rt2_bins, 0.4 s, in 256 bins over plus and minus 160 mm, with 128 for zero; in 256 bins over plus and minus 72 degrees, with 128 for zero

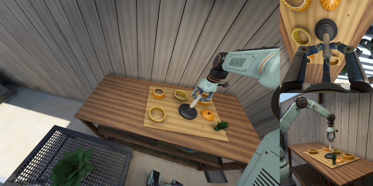R 525 23 202, 1 0 -100, -98 22 -1, 17, tips 0 -14 146, 15 9 146, -16 9 146. Base. Camera 44 239 672, 61 24 -76, 37 -93 0

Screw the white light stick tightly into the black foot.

0 129 129 126 129 129 130 251 128 128 128 128 128 128 128 128 128 128 128 128
